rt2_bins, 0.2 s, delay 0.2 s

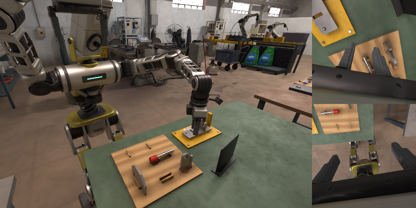R 391 -99 491, 0 0 -100, 0 -100 0, 110. L 562 247 140, 0 0 -100, 73 -68 0, 36. Base. Camera 891 -241 534, -70 57 -44, 63 78 2

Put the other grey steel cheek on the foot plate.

0 128 128 128 128 128 128 0 138 108 128 126 128 157 165 128 128 128
